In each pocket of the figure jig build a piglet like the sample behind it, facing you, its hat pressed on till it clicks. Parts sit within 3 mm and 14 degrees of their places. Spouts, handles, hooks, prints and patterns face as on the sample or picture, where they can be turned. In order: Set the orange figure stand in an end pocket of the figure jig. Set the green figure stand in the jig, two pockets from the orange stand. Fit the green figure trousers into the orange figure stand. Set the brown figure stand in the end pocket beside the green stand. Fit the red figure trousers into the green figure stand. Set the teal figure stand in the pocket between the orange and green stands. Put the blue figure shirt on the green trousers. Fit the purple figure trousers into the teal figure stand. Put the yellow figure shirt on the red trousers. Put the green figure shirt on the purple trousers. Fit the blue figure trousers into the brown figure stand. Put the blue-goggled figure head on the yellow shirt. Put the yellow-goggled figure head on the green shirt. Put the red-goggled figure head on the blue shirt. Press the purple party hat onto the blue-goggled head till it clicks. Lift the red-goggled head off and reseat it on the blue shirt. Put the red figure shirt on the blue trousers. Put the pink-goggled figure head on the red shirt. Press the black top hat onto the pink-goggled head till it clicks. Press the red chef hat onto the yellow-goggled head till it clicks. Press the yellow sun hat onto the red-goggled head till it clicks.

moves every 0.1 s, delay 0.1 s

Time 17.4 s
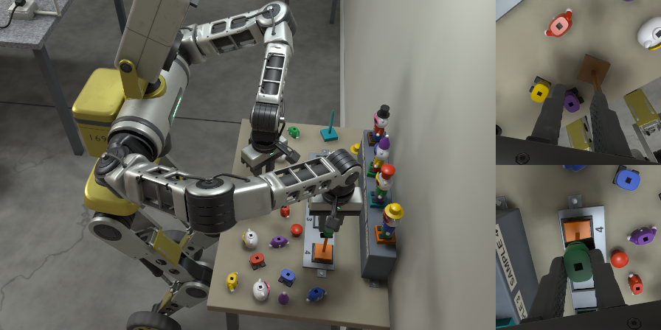C549 R550742410500600499400500506024e488673377 L509747449500600500417500445026e520675517

R502501504 L492502497500504500500
R501501501500501500500
hold
hold
R500503500 L500508500
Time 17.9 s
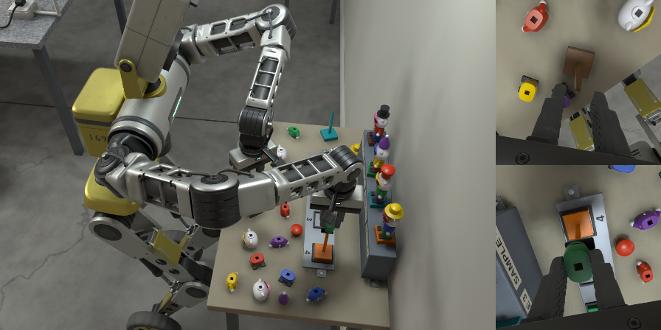C549 R551742411500600500401500512024e489673378 L505748448500600500414500450026e520675516

R500507500 L500516500
R500510499 L500521500
R500513499 L500521500
R500521500 L500518500
R499528500 L500513500
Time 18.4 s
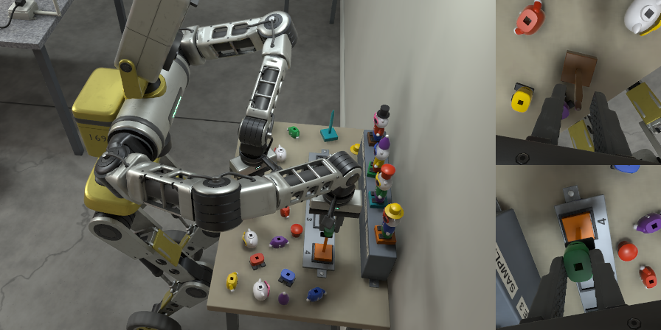C549 R551749411500600500401500512024e490676377 L505758448500600500414500450026e522680514

R500531500 L500507500
R500531500 L500502500500500500474
R500531500
R500529500e505518499
R500521500e503515498 L500499500
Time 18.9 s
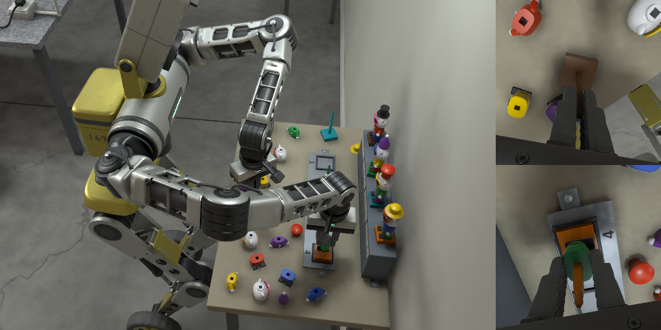C549 R551765411500600500401500512024e493685377 L505759448500600500414500450006e522681514

R500512500 L500498500
R500505500 L501495501
L502491502500501500500
L506486505500502500500e499492509
R500500500500501500514 L512483509500504500500e499490514
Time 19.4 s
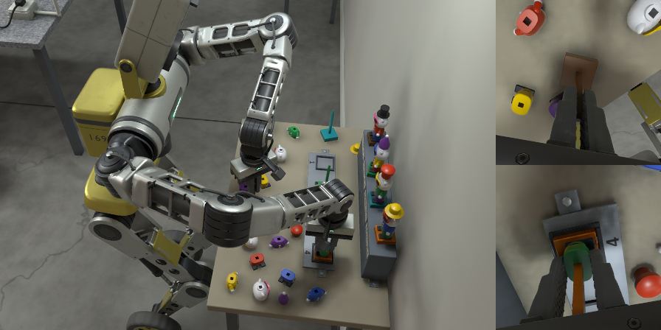C549 R551769411500600500401500512024e493687377 L507756449500600500413500451006e522679516

L521484515500507500500
R500498501500500500500 L529487521500510500500
R500493501 L534492525500511500500
R500485500 L535497526500512500500
R499472499 L535500527501512500500
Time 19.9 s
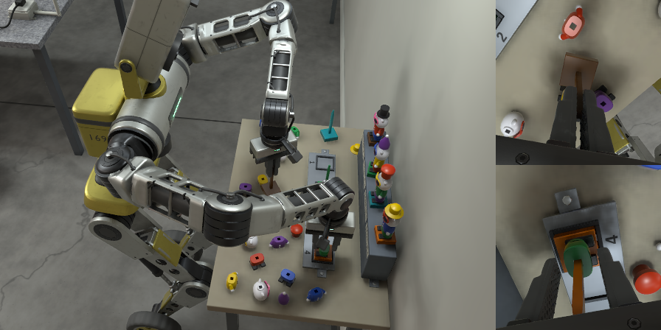C549 R551766411500600500401500513038e493686377 L522750460500600500406500467006e523679531

R498460500500499500500 L535502526501512500500
R496453500500498500500 L535503526500512500500e499505523
R493452499501498500513 L535503527500512500500
R489461499502497500500 L535502527500512499500
R485476498502495500500 L535503526500512499500
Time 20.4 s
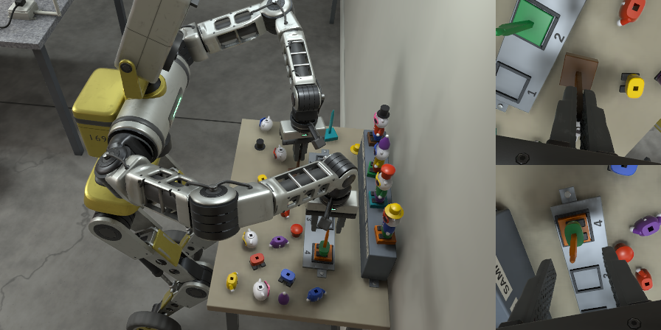C549 R548743411501600502400501509051e486676373 L541751475500600500401500489006e522683543

R477496497503491500500 L535503526500512500500
R468512496504489501500e479503478 L534503525500512500500
R461524496505487501500 L530503522500510500500
R457530496506485501500 L524503518501508499500
R455533495506485501500 L517503513500506499500
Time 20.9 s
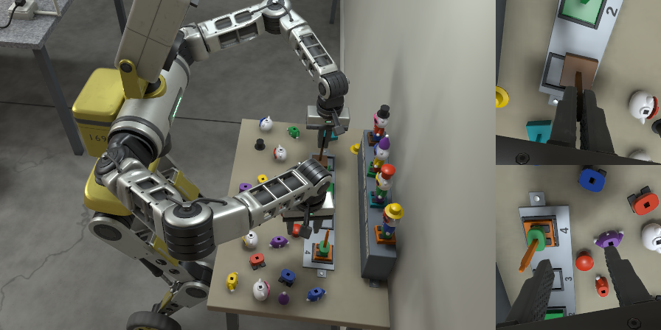C549 R530750409499600509401500487051e475679361 L557753487500600500400500508006e522688549

R456532495506485501500 L510502507500504500500
R459530496506486502500 L505500503500502500500
R464527496505488502500
R473520497503491501500 L500500500
R484512499502494501500
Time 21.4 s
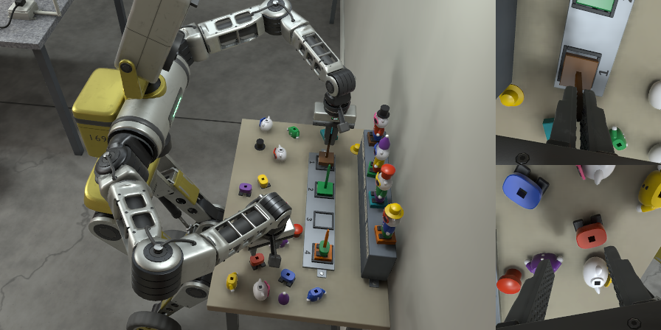C549 R510764407494598518406501465051e462689351 L560754489500600500401500512006e522689550

R493505499e496507497
hold
hold
hold
R500506500 L500502500
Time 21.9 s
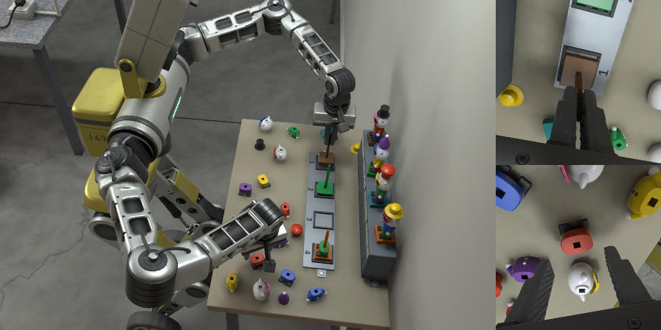C549 R508766406492598518407500462051e461691350 L560754489500600500401500512006e522689550

R500513500 L500505500500499500500
R500518500500499500500 L500506500
R500518500 L500506499
R500515500 L500505499
R500510500 L500504500
